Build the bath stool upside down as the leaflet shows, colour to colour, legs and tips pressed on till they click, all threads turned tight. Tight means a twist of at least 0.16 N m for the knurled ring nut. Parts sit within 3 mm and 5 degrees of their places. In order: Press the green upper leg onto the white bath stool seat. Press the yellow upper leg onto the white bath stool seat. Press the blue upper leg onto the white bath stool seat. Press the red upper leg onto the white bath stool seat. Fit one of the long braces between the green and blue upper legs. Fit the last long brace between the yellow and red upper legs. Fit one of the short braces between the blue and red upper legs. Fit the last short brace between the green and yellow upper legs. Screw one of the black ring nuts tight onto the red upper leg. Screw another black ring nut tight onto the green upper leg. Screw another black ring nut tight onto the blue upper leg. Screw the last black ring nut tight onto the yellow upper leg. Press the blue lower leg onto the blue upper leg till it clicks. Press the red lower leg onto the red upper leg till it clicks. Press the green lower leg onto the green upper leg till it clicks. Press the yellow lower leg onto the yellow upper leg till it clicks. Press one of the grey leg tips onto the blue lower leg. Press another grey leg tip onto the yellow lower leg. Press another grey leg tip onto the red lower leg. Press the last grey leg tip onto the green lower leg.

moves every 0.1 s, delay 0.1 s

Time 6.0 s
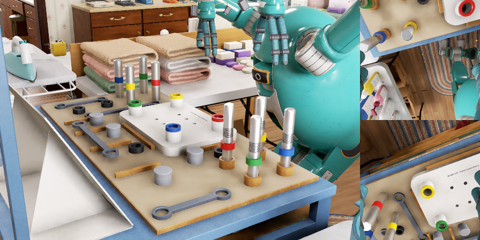C520 R520573613500600500521500402126t500425646i512574647m488574647e505528685 L556559527499600500478500598126t500575645i512426647m488426647e627520522

hold
R500496500e496506497 L501496500e499503494
R501487500500500501500e493511493 L501488500500500501500e497504486
R501479500e493509491 L501480500e495500482
R501475500499500501500e497503491 L501476500e493495483
R500476500e500499492 L501477500500500500500e491493485
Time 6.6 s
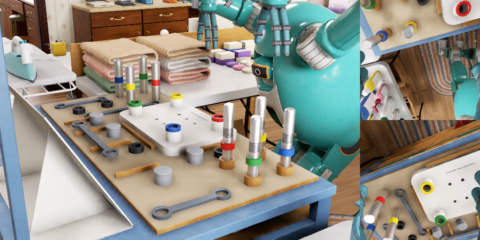C520 R520566613499600500521500402126t500425646i512574647m488574647e503530682 L556552527498600500478500598126t500575645i512426647m488426647e626521517

R499482500e501500493 L499483501e491493486
R498492499501500499500e501505494 L498492500500500499500e491495488
R498501499501500498500e499510495 L497500499
hold
L500501500500500499500
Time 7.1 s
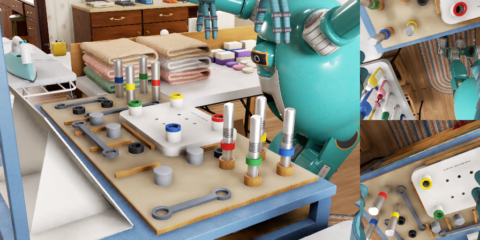C520 R520561613501600501521500402126t500425646i512574647m488574647e503533679 L555547527499600500478500598126t500575645i512426647m488426647e622519510

L501497500500500500500
hold
L500500500 B503501504
B512504515
B526508532
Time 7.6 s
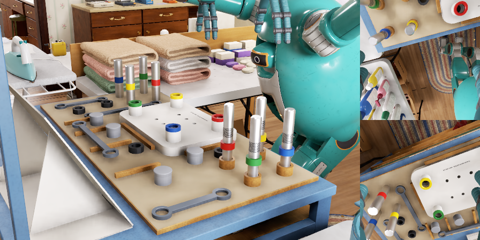C520 R520560612500600500522500402126t500425646i512574647m488574647e502533678 L556546526499600500477500597126t500575645i512426647m488426647e622519510

R497501498500500500500 B538513548
B547516558
R498501498 B550517563
B549517562
B543515555
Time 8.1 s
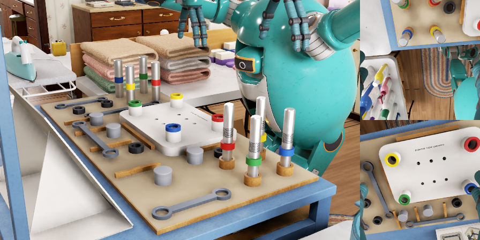C520 R506560577500600500543500410126t500425646i512574647m488574647e474533638 L560546502499600500456500590126t500575645i512426647m488426647e629519501

B534512543
B521507527
hold
hold
hold
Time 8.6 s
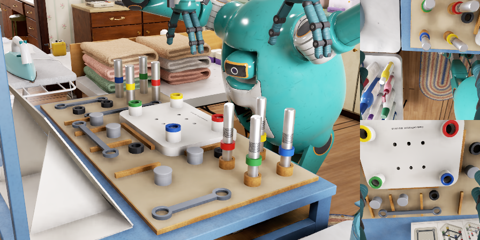C520 R503561562500600500551500414126t500425646i512574647m488574647e466533620 L564546492499600500448500586126t500575645i512426647m488426647e632519497

hold
hold
hold
hold
hold
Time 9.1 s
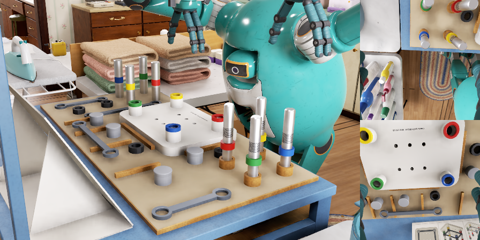C520 R503560563500600500551500414126t500425646i512574647m488574647e466533621 L564546493499600500449500586126t500575645i512426647m488426647e632519497

hold
hold
hold
L500501499
L499503497501499501500
L497506495e499506496
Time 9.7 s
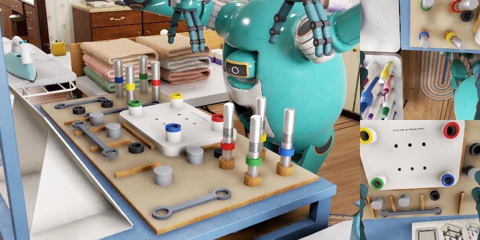C520 R503560563500600500551500414126t500425646i512574647m488574647e466533620 L564547492499600500449500586126t500575645i512426647m488426647e632518498

L495510493501499501500e496510492
L493513491502498501500e496511491
L491515491502498501500e495511491
L489517491502499501500e493512490
L486519491501499501500e491511490
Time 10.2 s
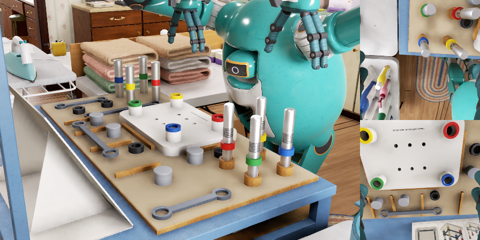C520 R503560563500600500551500414126t500425646i512574647m488574647e466533620 L561552489497600503446496584126t500575645i512426647m488426647e631523494

L484519492501499501500e489510490
L483520493501500500500
L483519495500501499500
L483518496499501499500
L483516497498501499500e486504494
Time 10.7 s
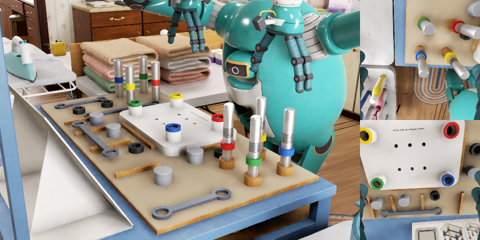C520 R503560563500600500551500414126t500425646i512574647m488574647e466533620 L552562485497600505446494584126t500575645i512426647m488426647e624529488

L485514498498501499500e487499496
L485512499497502499500e486498496
L488510499498502498500e487500496
L492507499498501499500e491499498
L494505499e494498499
